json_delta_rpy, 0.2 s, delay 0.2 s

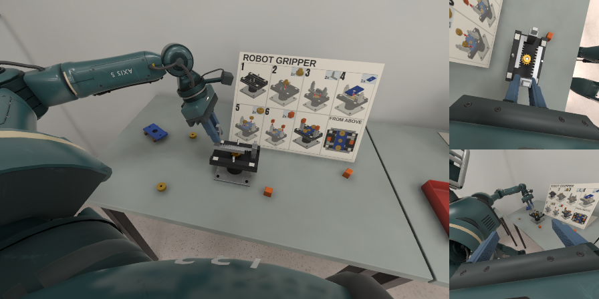R 280 -302 363, 17 97 -19, 98 -18 -5, 110. L 432 284 136, 13 -37 -92, -94 -34 0, 19. Base. Head 33 45. Camera 98 44 485, 60 38 -70, 54 -84 0

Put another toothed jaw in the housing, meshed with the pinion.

{"left": {"position": {"x": -0.1, "y": 0.0, "z": -4.4}, "rotation": {"roll": -0.4, "pitch": -0.3, "yaw": -0.5}, "grip": 0.10}}
